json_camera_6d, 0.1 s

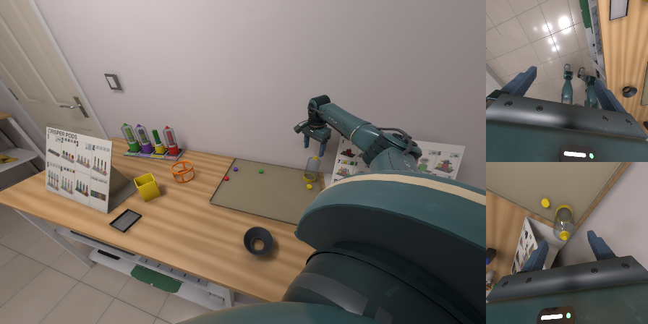R 322 -57 738, 18 75 64, -46 -51 73, 76. L -469 97 183, 0 81 58, 75 -38 53, 110. Base. Head -41 36. Camera 571, 0 -81 -59
{"right": {"position": [0.322, -0.057, 0.738], "rotation": [-0.870, 0.425, -0.252, -0.460, -0.510, 0.727], "gripper": 0.076}, "left": {"position": [-0.469, 0.097, 0.183], "rotation": [-0.657, -0.441, 0.612, 0.754, -0.384, 0.532], "gripper": 0.110}, "base": [0.000, 0.000, 0.000], "head": [-0.716, 0.625]}

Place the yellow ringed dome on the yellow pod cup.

{"right": {"position": [0.323, -0.047, 0.747], "rotation": [-0.857, 0.443, -0.264, -0.482, -0.505, 0.716], "gripper": 0.076}, "left": {"position": [-0.469, 0.097, 0.183], "rotation": [-0.657, -0.441, 0.612, 0.754, -0.384, 0.532], "gripper": 0.110}, "base": [0.000, 0.000, 0.000], "head": [-0.718, 0.625]}
